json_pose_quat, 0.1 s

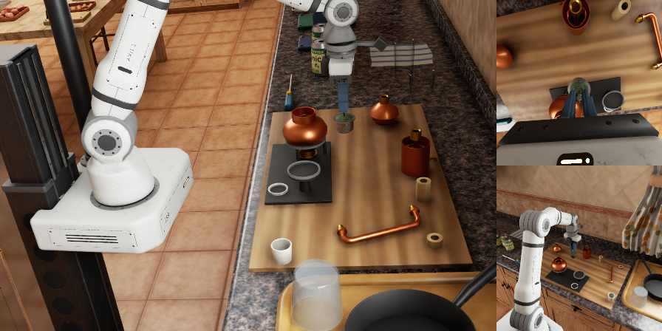R 572 141 179, 0 0 -100, 0 -100 0, 13. Camera 683 -1153 784, -23 84 -50, 97 20 -11
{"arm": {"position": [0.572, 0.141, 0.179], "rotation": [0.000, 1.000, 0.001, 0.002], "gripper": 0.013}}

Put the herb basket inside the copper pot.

{"arm": {"position": [0.536, 0.160, 0.217], "rotation": [0.000, 1.000, 0.005, 0.001], "gripper": 0.008}}
